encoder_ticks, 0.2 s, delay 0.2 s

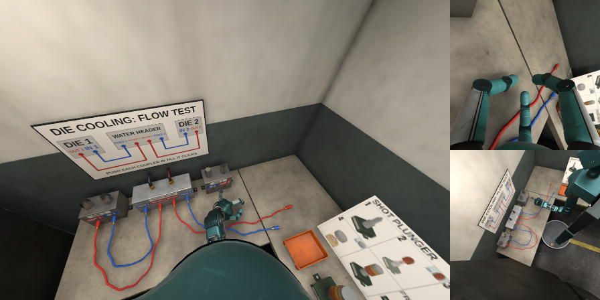R joints -18 -11 101 -22 -49 126, 446 -35 56, 46 -68 -56, -57 -72 41, 30, tips 0 -23 152, 20 12 153, -20 12 153. Torso joints 837. Base. Camera 110 8 851, 68 7 -73, 10 -99 0
1841,1921,3201,1795,1495,3479,30,0,-23,152,20,12,153,-20,12,153,837,0,0,2048

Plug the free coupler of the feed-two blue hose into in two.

1963,1889,3243,1770,1450,3554,30,0,-23,153,20,11,152,-20,12,153,837,0,0,2048
